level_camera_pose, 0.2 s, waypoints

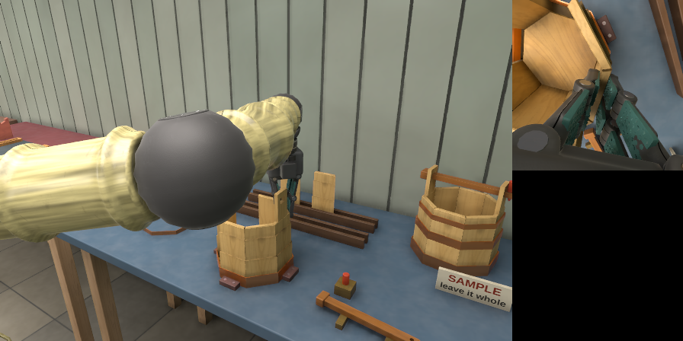R 55 416 798, 0 100 -1, 98 0 20, 8. Camera 563, -1 37 93, 100 3 0
R514604450500600499598500520008

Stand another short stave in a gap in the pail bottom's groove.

R514604449500600499598500520028
